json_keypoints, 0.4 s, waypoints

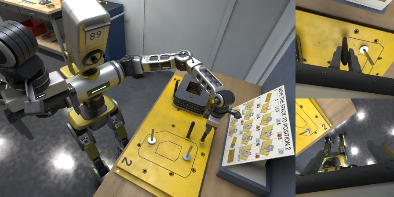R 332 -229 465, 0 0 -100, 0 -100 0, 110. L 550 313 155, 0 0 -100, 35 -94 0, 18. Base. Camera 675 -241 814, -50 50 -70, 68 73 4
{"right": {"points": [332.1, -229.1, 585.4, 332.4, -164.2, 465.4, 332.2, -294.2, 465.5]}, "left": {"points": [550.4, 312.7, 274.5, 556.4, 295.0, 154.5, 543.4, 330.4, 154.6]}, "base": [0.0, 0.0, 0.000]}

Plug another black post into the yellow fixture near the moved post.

{"right": {"points": [331.5, -229.3, 585.5, 331.7, -164.3, 465.5, 331.5, -294.3, 465.4]}, "left": {"points": [590.4, 223.1, 272.1, 594.2, 213.2, 152.1, 587.3, 232.0, 152.0]}}
